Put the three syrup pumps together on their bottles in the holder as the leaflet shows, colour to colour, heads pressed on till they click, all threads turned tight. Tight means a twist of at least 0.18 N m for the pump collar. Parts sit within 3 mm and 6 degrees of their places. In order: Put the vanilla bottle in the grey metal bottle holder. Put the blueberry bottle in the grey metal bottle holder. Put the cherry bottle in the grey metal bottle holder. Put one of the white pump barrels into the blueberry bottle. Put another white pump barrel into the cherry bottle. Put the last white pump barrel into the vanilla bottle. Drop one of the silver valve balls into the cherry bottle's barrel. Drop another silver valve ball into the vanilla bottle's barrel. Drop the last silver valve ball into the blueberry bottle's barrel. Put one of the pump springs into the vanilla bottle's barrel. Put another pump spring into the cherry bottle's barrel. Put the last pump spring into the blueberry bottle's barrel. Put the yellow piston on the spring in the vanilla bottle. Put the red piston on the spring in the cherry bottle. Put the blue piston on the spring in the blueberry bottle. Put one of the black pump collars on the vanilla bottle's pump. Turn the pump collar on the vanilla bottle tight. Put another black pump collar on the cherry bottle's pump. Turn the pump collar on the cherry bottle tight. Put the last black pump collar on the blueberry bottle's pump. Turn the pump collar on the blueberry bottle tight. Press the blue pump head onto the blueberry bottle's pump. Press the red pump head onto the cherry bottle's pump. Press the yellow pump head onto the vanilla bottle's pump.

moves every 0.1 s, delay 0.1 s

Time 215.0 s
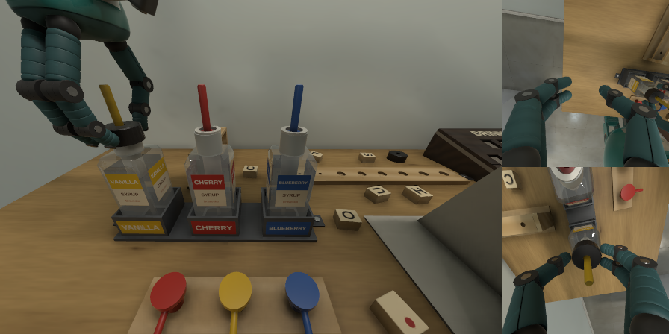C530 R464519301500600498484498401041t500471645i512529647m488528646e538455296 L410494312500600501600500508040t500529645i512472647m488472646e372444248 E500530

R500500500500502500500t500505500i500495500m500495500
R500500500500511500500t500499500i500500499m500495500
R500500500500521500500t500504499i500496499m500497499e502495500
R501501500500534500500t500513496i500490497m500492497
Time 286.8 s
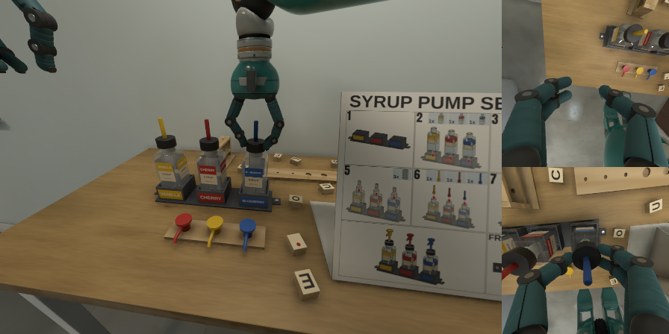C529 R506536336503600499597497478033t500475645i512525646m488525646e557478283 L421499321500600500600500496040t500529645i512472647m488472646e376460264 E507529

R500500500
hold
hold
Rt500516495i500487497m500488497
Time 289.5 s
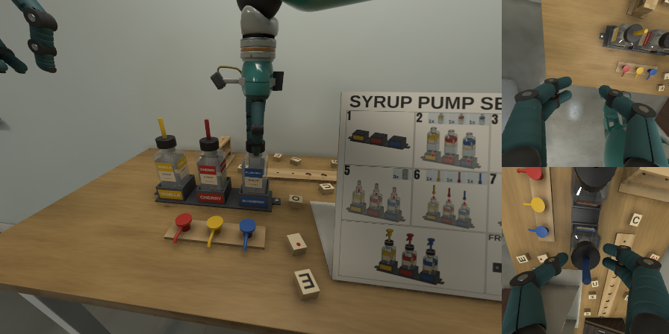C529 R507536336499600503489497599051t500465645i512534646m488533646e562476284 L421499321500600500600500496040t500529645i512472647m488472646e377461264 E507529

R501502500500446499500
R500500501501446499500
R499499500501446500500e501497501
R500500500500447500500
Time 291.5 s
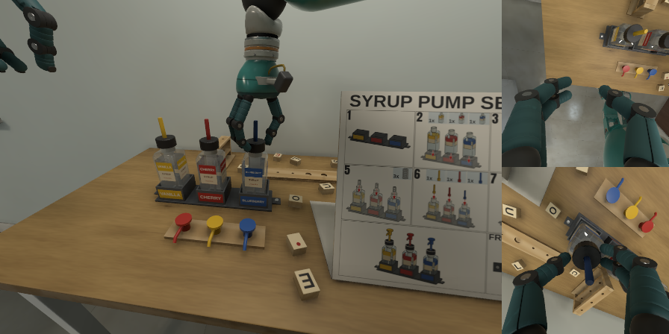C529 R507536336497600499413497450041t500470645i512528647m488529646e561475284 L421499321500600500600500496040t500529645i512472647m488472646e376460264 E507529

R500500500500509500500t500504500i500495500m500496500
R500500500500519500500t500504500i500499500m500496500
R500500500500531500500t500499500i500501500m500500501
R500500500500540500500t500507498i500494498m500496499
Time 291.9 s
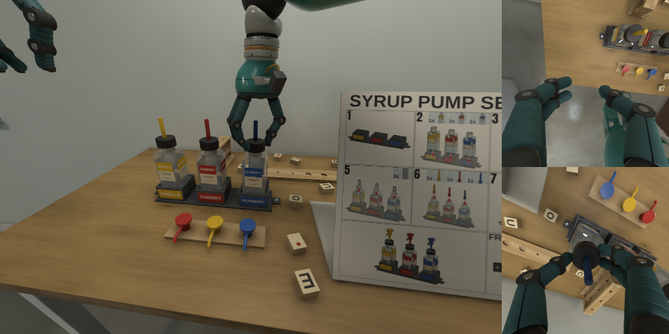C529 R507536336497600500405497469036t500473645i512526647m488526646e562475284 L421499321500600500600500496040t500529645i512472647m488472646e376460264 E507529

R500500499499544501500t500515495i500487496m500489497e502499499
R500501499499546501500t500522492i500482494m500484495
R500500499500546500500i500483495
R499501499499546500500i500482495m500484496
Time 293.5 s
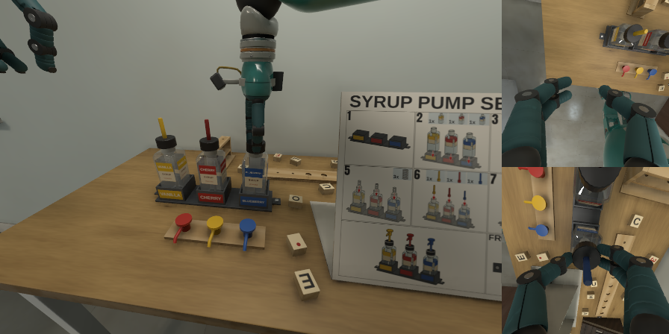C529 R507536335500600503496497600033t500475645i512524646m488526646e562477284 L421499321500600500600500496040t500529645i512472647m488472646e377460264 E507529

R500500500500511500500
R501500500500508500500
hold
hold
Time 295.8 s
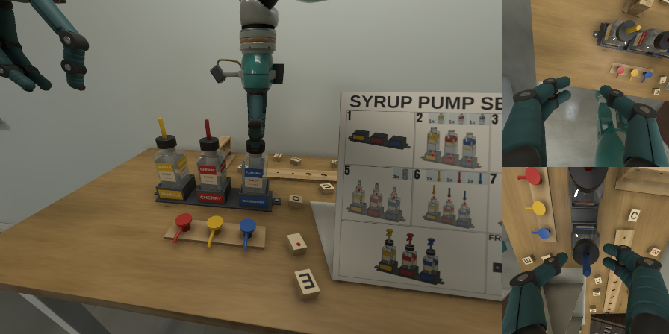C529 R507532335501600503506497600052t500465645i512534647m488534646e562474284 L432506319500600500600500501043t500531645i512470647m488471646e379464269 E507529

R515456494 L544529493500494500500
R529464488 L544530493500494500500
R540472485 L544529493500494500500
R546478482499500500500 L544528493500493500500
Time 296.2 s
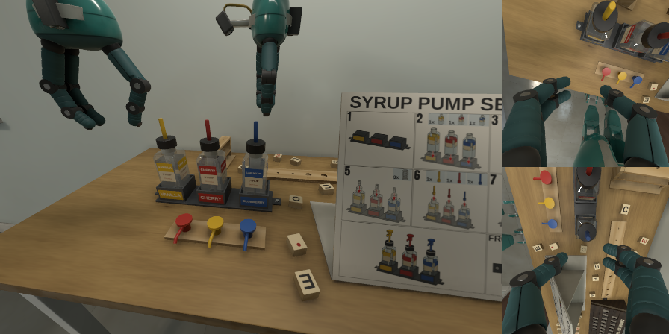C529 R513514333501600503506497600052t500465645i512534647m488534646e569465283 L451519316498600500599502511043t500531645i512470647m488471646e389472278 E507529

R548481481 L544529492500493500500
R549482480e546491483 L544529492500494500500
R549484481e545491480 L543529493500494500500
R549486481499500500500e542493478 L543528493500494500500
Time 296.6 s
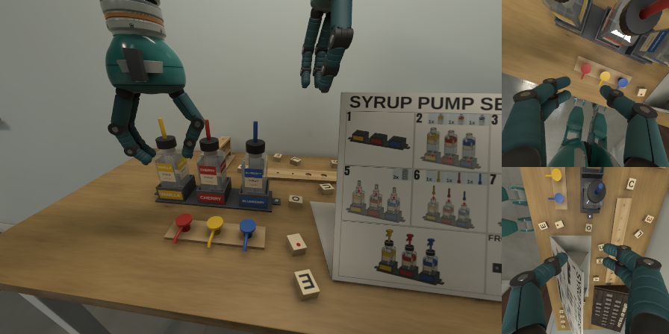C529 R534505324500600503506497600052t500465645i512534647m488534646e591461277 L471532313498600500598502521043t500531645i512470647m488471646e402482287 E507529

R550491480 L544529492499494500500
R551492480 L543528493500494500500
R551496480 L541530493500494500500
R551497480498500500500 L537530494500494500500
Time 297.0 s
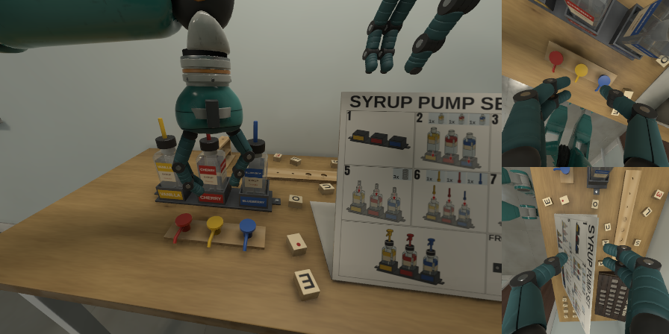C529 R556500315500600502506498600052t500465645i512534647m488534646e609459265 L490545310497600499595503530043t500531645i512470647m488471646e419490293 E507529

R551497480 L525527496500496500500
R550497480 L512522498500498500500
R549498481e526493462 L503513499
R546498482 L500505500
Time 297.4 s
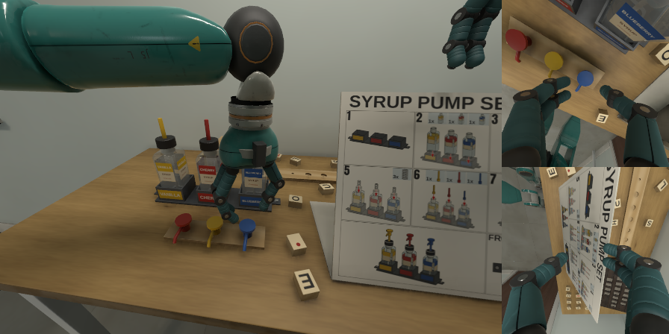C529 R579499306500600501506499600052t500465645i512534647m488534646e624459249 L501557308497600498593504536043t500531645i512470647m488471646e430497293 E507529

R537498485
R527498490 L500500500
R514499495 L500500500500499500500
R505500498
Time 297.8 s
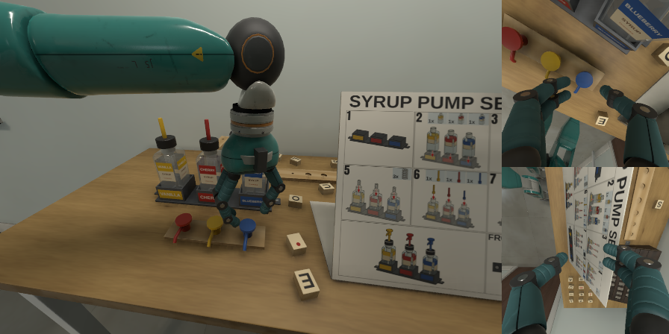C529 R595498299500600501506499600052t500465645i512534647m488534646e631456236 L502558308497600499593503536043t500531645i512470647m488471646e430498293 E507529

R501500500
hold
hold
hold
L499507501
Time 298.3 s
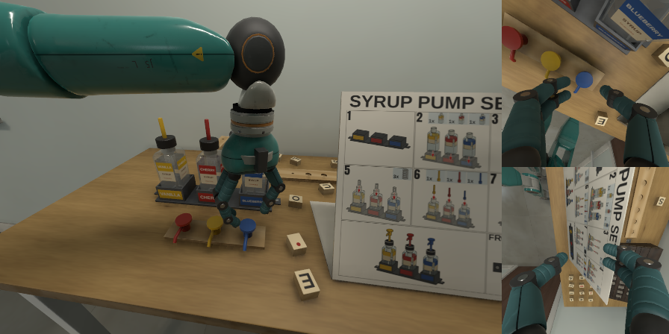C529 R597498299500600500506500600052t500465645i512534647m488534646e632456235 L502558308497600498593504537043t500531645i512470647m488471646e430498293 E507529

L498514503500499500500
L498516502
L499514501
L500509500
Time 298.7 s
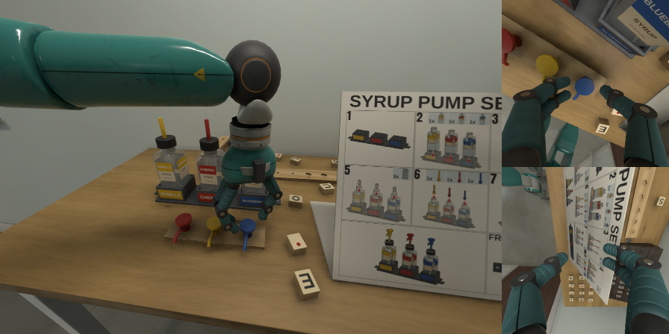C529 R597498299500600500506500600052t500465645i512534647m488534646e632456235 L501564308497600498593504537043t500531645i512470647m488471646e430500292 E507529

L500504500
hold
hold
hold
L501502500t500495500i500505500m500505500
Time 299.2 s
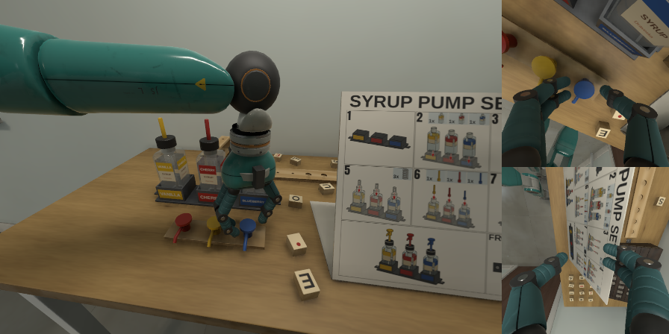C529 R597498299500600500506500600052t500465645i512534647m488534646e632456235 L501565309497600498593504537043t500531645i512470647m488471646e430501292 E507529

L501503499
L501502499t500495500i500505500
Lt500495500i500505500m500505500
Lt500495500i500505500m500505500
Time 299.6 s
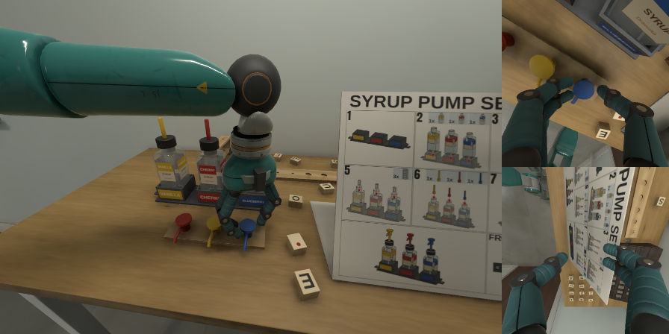C529 R597498299500600500506500600052t500465645i512534647m488534646e632456235 L501566308497600498593504537033t500526645i512475647m488475646e431502292 E507529

Lt500495500i500505500
Lt500495500i500505500m500505500
Lt500499500i500501500m500501500
Lt500487495i500510497m500510497
Lt500474488i500520492m500520492
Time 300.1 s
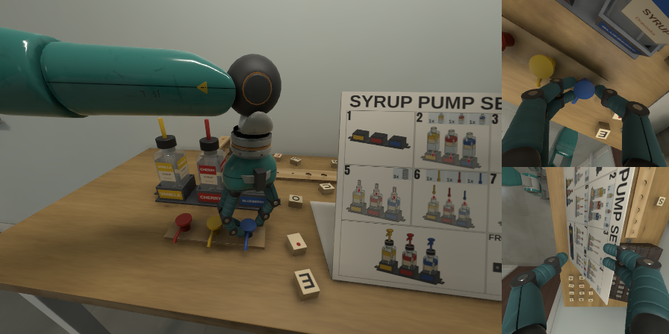C529 R597498299500600500506500600052t500465645i512534647m488534646e632456235 L501566308497600498593504537026t500522646i512479647m488479647e431502292 E507529

Lt500465480i500528487m500528487
L500499500t500467481
L500494500t500467481i500528487m500528487
L500488501t500468482m500529487
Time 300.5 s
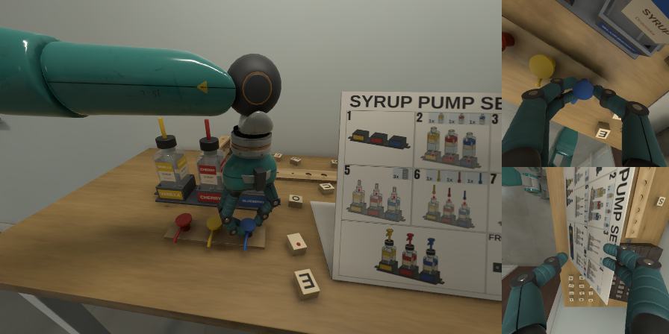C529 R597498299500600500506500600052t500465645i512534647m488534646e632456235 L501566308497600498593504537021t500518644i512480646m488480646e431502292 E507529

L500478503
L500469505
L502461511
L502457516
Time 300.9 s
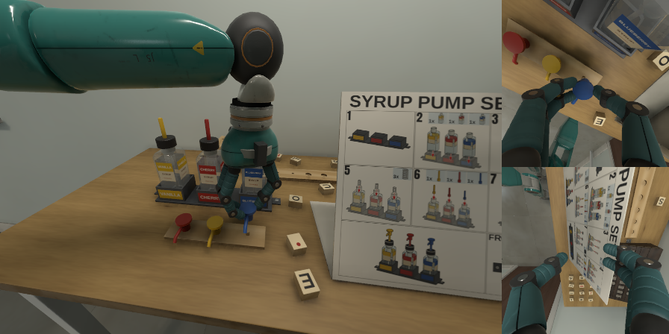C529 R597498299500600500506500600052t500465645i512534647m488534646e632456235 L501555310497600499593503538021t500518644i512480646m488480646e430497293 E507529

L503454519500501501500
L503455519
L503454519
L503455520e509467505
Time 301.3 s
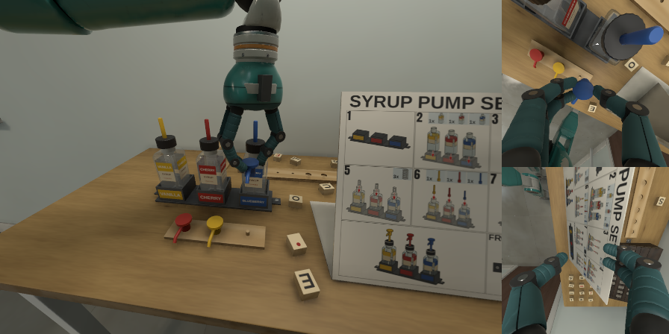C529 R597498299500600500506500600052t500465645i512534647m488534646e632456235 L503534318496600499593504537021t500518644i512480646m488480646e434485297 E507529

L504455520e510462504
L504457522e512460502
L504464527e516465500
L505474529
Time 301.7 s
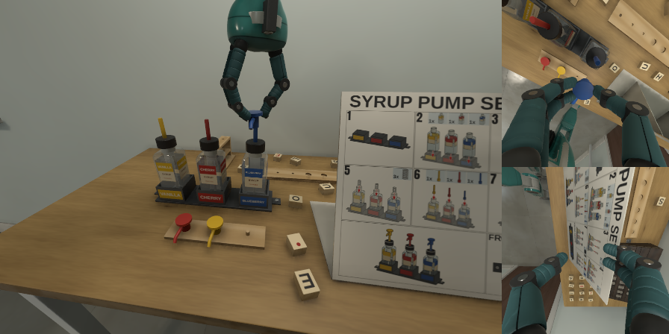C529 R597498299500600500506500600052t500465645i512534647m488534646e632456235 L504515328497600499593504537021t500518644i512480646m488480646e438470298 E507529

L504493523500501500500
L502509514
L500510506501500500500
L500504502
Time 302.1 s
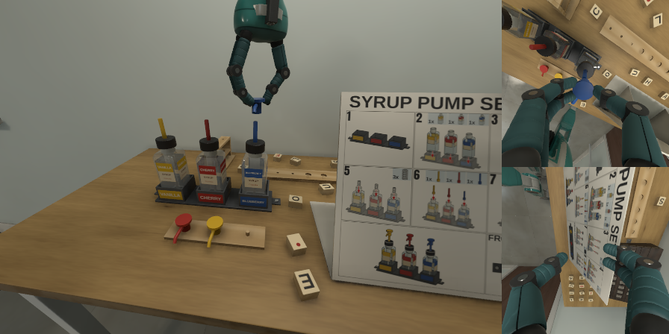C529 R597498299500600500506500600052t500465645i512534647m488534646e632456235 L506513336496600498593504536021t500518644i512480646m488480646e445465298 E507529

L500501500
hold
hold
hold
L500504501499500501500
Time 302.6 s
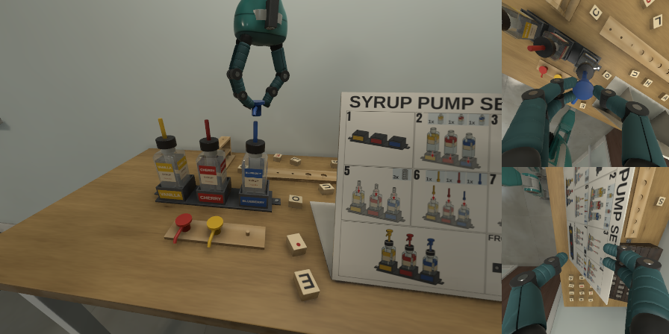C529 R597498299500600500506500600052t500465645i512534647m488534646e632456235 L506514337496600499593504536021t500518644i512480646m488480646e445465298 E507529

L499508501498500501500
L499510501
L500508501
L500505500
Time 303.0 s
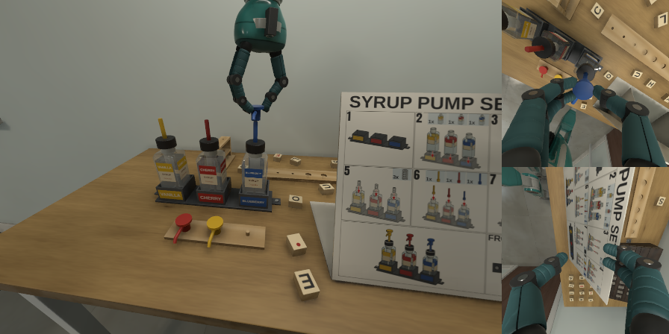C529 R597498299500600500506500600052t500465645i512534647m488534646e632456235 L505516337496600497593505536021t500518644i512480646m488480646e446467298 E507529

L500503500
hold
hold
L499507500
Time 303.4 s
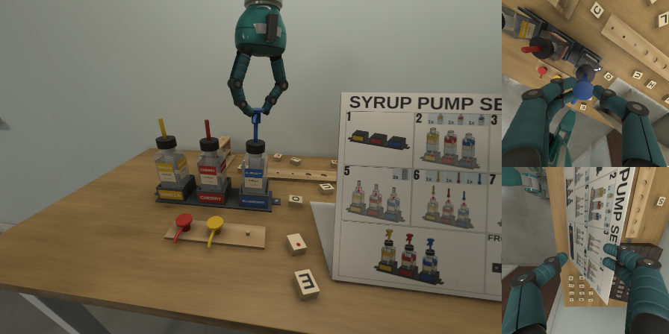C529 R597498299500600500506500600052t500465645i512534647m488534646e632456235 L506517337496600497593505536021t500518644i512481646m488480646e446467298 E507529

L499511500
L499513500
L499515500t500469483
L499515500t500468482i500527488m500528488
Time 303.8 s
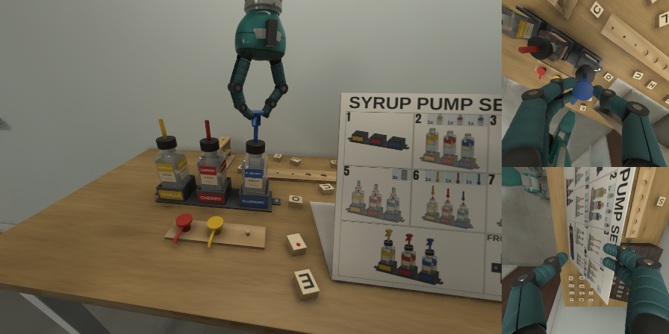C529 R597498299500600500506500600052t500465645i512534647m488534646e632456235 L506519337496600498593505536021t500518644i512481646m488480646e446468298 E507529

L499515500
hold
hold
L499509501
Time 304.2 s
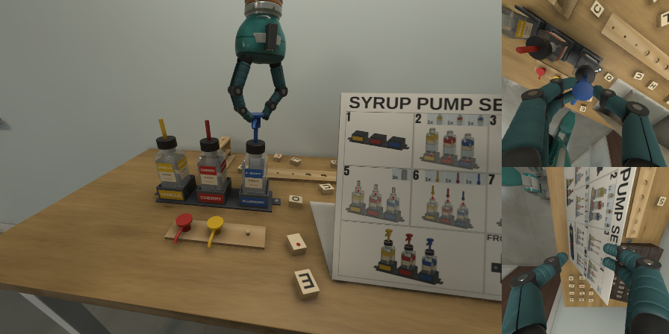C529 R597498299500600500506500600052t500465645i512534647m488534646e632456236 L506520337496600498593505536021t500518644i512480646m488479646e446469299 E507529

L499506501
L499503500
L499501500
L500501500
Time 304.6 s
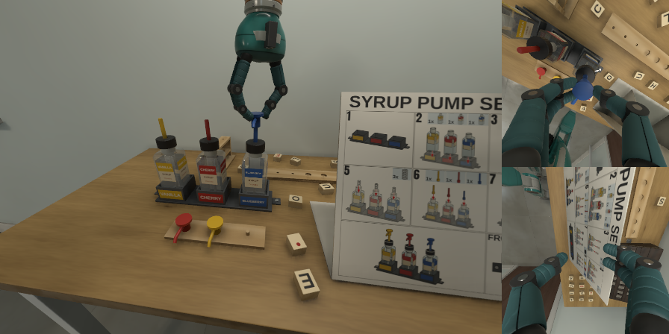C529 R597498299500600500506500600052t500465645i512534647m488534646e632456235 L505519337495600497593505536021t500518644i512480646m488479646e446468298 E507529

L500501500
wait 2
Lt500475488i500521492m500522492
L500500500t500491497i500508498m500508498
Lt500501500i500499500m500499500
L500499501t500502500i500498500m500498500
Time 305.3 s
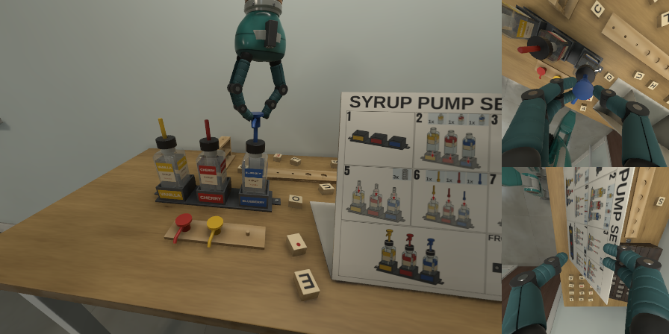C529 R597498299500600500506500600052t500465645i512534647m488534646e632456235 L505519337495600497593505536023t500519644i512480646m488479647e446468298 E507529

L500492501t500503500i500497500m500497500
L498484498500502500500t500503500i500497500m500496500
L487482490500508500500t500508501i500493500m500493500
L475486482500515500500t500508501m500495500
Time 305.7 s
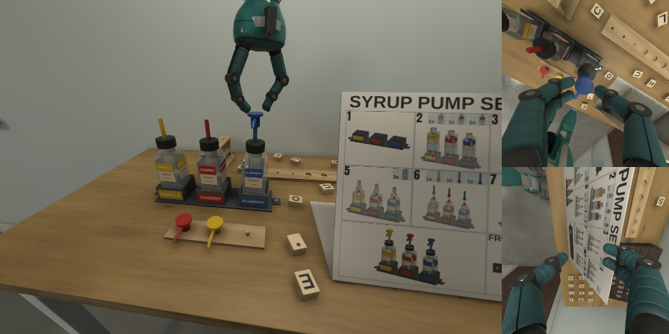C529 R597498299500600500506500600052t500465645i512534647m488534646e632456235 L504515336495600498594505534030t500523644i512476647m488475647e445466298 E507529

L466499476500519500500
L462514474500521500500
L466528476499522500500
L472537479499521499500t500501500
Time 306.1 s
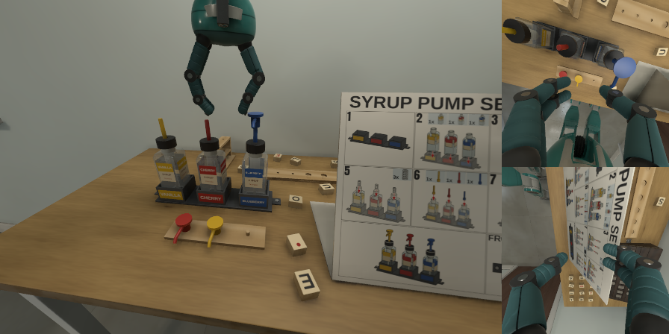C529 R597498299500600500506500600052t500465645i512534647m488534646e632456235 L490516326495600500600505505042t500530645i512471647m488471647e427467297 E507529

L475542481500521499500
L476543483500521500500
L476544483500521500500
L477544483500521499500
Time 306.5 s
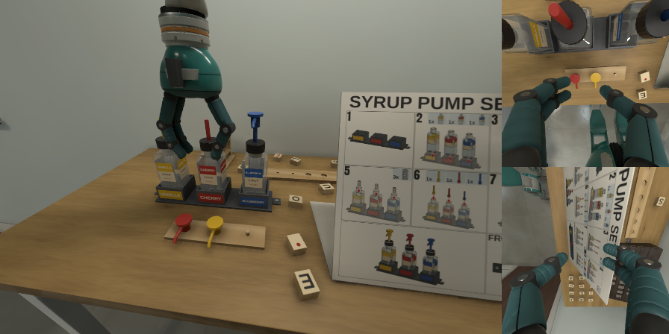C529 R597498299500600500506500600052t500465645i512534647m488534646e632456235 L479535318496600501596505472042t500530645i512470647m488471647e412476293 E507529

L480544485499521499500
L483541488500519500500
L489535492500514500500
L496526496500508500500
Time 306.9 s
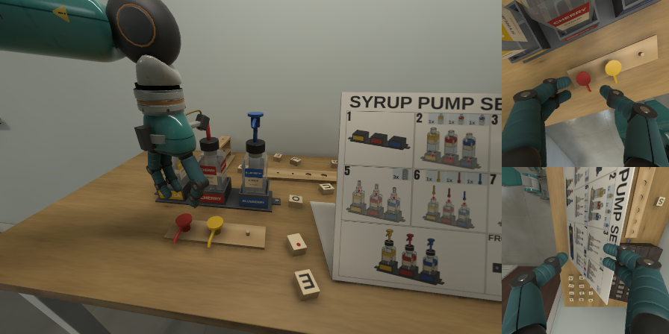C529 R597498299500600500506500600052t500465645i512534647m488534646e632456235 L470554312497600502584504445042t500530645i512470647m488471647e402484287 E507529

L499515499500504500500
hold
L500501500
hold
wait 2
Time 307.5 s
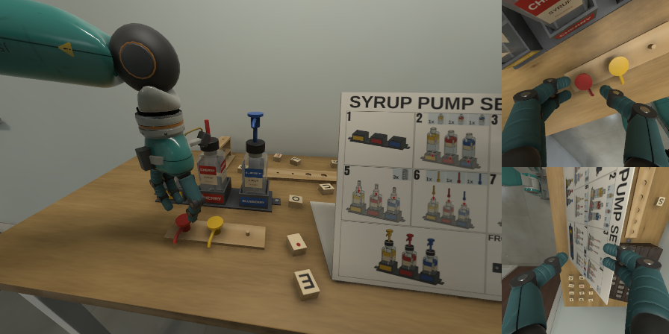C529 R597498299500600500506500600052t500465645i512534647m488534646e632456235 L469559311497600502580504441043t500530645i512470647m488471647e402488286 E507529

L500507501500499500500
L499513501500498500500
L499515500
L500513500
